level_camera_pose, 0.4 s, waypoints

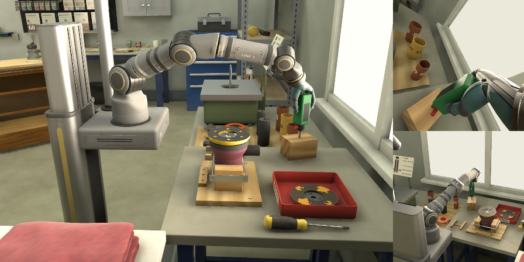R 360 346 1157, 2 100 1, 87 -3 49, 36, tips 13 13 104, 18 62 105, 3 62 106. Base. Camera 521, -1 34 94, 100 2 0
R590587539502600501587497549036t500500500i500500500m500500500 B500500500

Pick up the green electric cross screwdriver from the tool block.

R590565539503600501598497517022t501527492i500487497m501484495
